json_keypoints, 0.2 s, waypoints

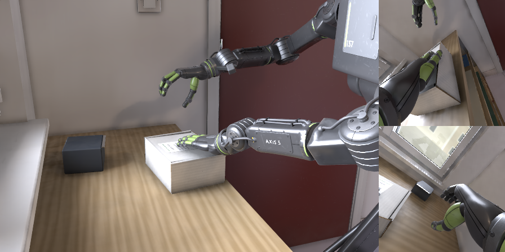R 552 -282 173, 51 14 -85, 83 20 53, 70, tips 15 4 124, 21 89 125, 4 89 125, -12 90 122, -27 91 108. L 480 -37 32, 17 -30 -94, -42 84 -34, 32, tips 56 -104 74, 26 -145 94, 3 -156 99, -18 -147 94, -40 -123 85. Base. Camera 614 893 458, -9 -95 -31, -100 9 -1
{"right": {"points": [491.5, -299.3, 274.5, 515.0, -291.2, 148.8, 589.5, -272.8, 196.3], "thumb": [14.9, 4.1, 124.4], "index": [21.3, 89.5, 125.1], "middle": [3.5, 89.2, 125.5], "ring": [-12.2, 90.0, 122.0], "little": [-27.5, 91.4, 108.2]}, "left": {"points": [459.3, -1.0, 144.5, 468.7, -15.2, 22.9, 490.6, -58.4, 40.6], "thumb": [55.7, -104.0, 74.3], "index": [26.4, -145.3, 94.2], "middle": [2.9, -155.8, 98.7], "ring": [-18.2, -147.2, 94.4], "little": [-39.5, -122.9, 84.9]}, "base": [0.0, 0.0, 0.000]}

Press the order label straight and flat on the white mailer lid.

{"right": {"points": [492.5, -300.8, 273.7, 516.0, -292.5, 148.0, 590.4, -274.1, 195.4], "thumb": [14.9, 4.2, 124.4], "index": [21.2, 89.3, 125.9], "middle": [3.6, 88.5, 125.7], "ring": [-12.2, 90.1, 122.0], "little": [-27.3, 90.9, 108.7]}, "left": {"points": [455.5, 5.5, 160.4, 462.6, -5.6, 38.9, 482.1, -45.2, 52.5], "thumb": [55.6, -104.1, 74.2], "index": [27.4, -144.0, 96.5], "middle": [7.1, -146.2, 109.1], "ring": [-17.4, -144.5, 97.8], "little": [-39.2, -122.2, 86.1]}, "base": [0.0, -0.1, 0.000]}
